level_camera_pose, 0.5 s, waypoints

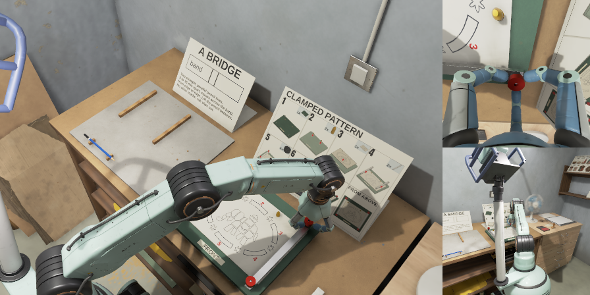R 267 1101 607, 0 100 1, 93 -1 37, 30, tips 0 -23 132, 20 11 132, -20 12 132. Base. Camera 1147, 1 78 63, 100 -1 0
R567775402500600501593499537030t500500500i500500500m500500500 B500500500

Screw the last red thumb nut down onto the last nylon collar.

R567775402499600501501499600030t500500499i500498500
